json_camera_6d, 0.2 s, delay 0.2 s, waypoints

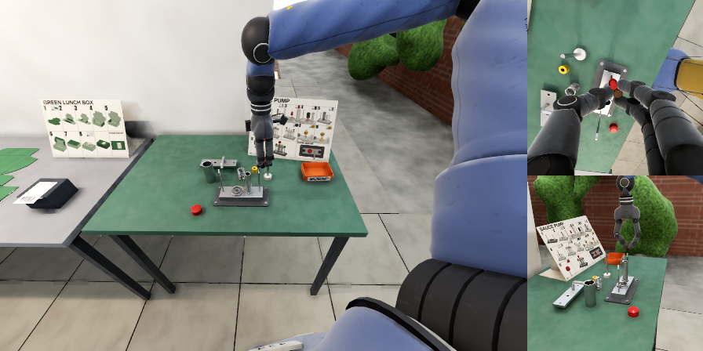R -5 -53 676, 1 77 64, 22 62 -75, 1, tips 0 -13 176, 15 12 178, -15 9 178. Camera 608, 0 -74 -67
{"arm": {"position": [-0.005, -0.053, 0.676], "rotation": [0.974, -0.153, 0.165, 0.225, 0.618, -0.753], "gripper": 0.001, "thumb": [0.000, -0.013, 0.176], "index": [0.015, 0.012, 0.178], "middle": [-0.015, 0.009, 0.178]}}

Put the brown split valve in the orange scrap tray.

{"arm": {"position": [-0.048, -0.064, 0.667], "rotation": [0.991, -0.089, 0.095, 0.130, 0.630, -0.766], "gripper": 0.001, "thumb": [0.000, -0.006, 0.173], "index": [0.015, 0.006, 0.175], "middle": [-0.015, 0.005, 0.176]}}
